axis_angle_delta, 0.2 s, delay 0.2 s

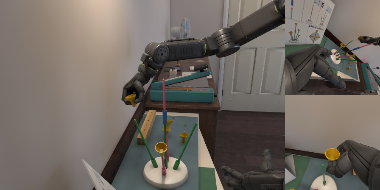R 617 -281 216, 8 60 -80, 82 -49 -29, 3, tips 15 26 90, 15 48 92, 5 37 55, -8 33 50, -18 33 45. L 397 50 191, -22 -96 -15, -88 13 45, 81, tips 13 10 103, 18 -89 104, 3 -90 105, -11 -90 102, -24 -88 86. Base. Camera 678 455 533, -12 -93 -36, -99 15 -5

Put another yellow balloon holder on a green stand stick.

right position: 0.9 2.9 -2.6; rotation: 0.30 0.31 0.90 6.0; gripper: 0.0; thumb: 0.0 0.4 -0.2; index: 0.1 -0.5 -0.2; middle: 0.0 0.0 0.1; ring: 0.0 0.0 0.0; little: 0.0 0.0 0.0
left position: 0.0 0.0 0.0; rotation: -0.79 -0.26 -0.56 0.1
base: 0.0 0.0 0.0
